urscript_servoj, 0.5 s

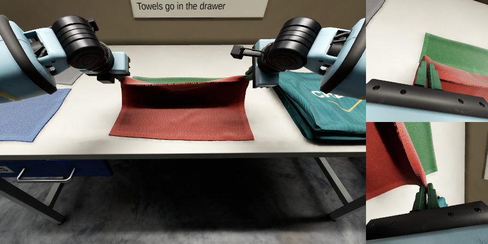R joints 130 40 -94 94 58 -65 -29, 701 -208 932, 69 1 -72, 72 1 69, 5. L joints 125 38 -87 93 55 -71 61, 700 196 932, 68 0 -73, 0 -100 0, 5. Torso joints 315. Base. Head 0 46. Camera 223 0 1217, 70 0 -72, 0 -100 0
servoj([2.2673, 0.6924, -1.6393, 1.6370, 1.0110, -1.1425, -0.5008]) # right
rq_move(242) # right
servoj([2.1827, 0.6592, -1.5123, 1.6300, 0.9615, -1.2402, 1.0610]) # left
rq_move(242) # left
set_torso([0.315])
set_base([0.000, 0.000, 0.0000])
set_head([0.0000, 0.8012])

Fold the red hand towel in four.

servoj([2.2443, 0.7668, -1.6675, 1.8188, 0.9436, -1.1690, -0.3772]) # right
rq_move(239) # right
servoj([2.1458, 0.7228, -1.5177, 1.7810, 0.9419, -1.2874, 1.1396]) # left
rq_move(239) # left
set_base([0.000, 0.000, -0.0001])
